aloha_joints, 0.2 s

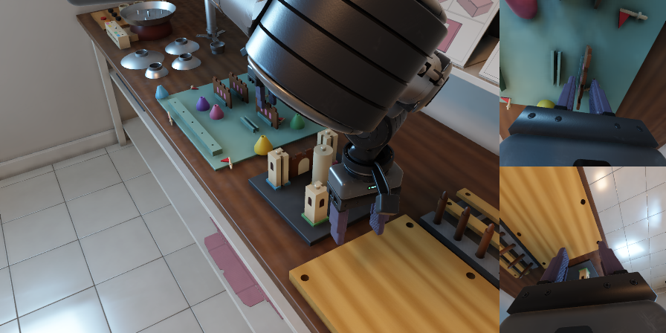R joints 71 72 -107 122 -62 -23 40, 300 -340 221, 0 0 -100, -99 -11 0, 57. L joints 48 60 -103 100 -42 -27 49, 290 341 73, 0 0 -100, 94 33 0, 28. Torso joints 706. Base. Camera 67 -816 748, 11 78 -61, 98 -17 -4
[0.833, 1.055, -1.795, 1.751, -0.726, -0.476, 0.859, 0.30, 1.240, 1.250, -1.872, 2.138, -1.081, -0.408, 0.691, 0.61, 0.706, 0.000, 0.000, 0.000]

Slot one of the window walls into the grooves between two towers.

[0.822, 1.044, -1.797, 1.734, -0.711, -0.476, 0.850, 0.30, 1.240, 1.250, -1.872, 2.137, -1.080, -0.408, 0.691, 0.61, 0.706, 0.000, 0.000, 0.000]
